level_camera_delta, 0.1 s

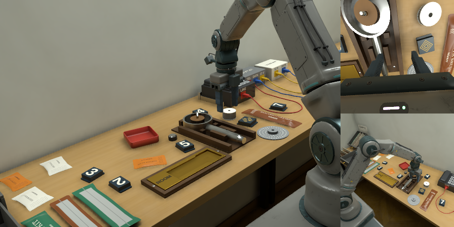R 154 476 1199, 1 100 0, 77 -1 63, 61. Camera 571, -3 38 93, 100 8 0

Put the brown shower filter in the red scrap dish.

R450500515500500500500
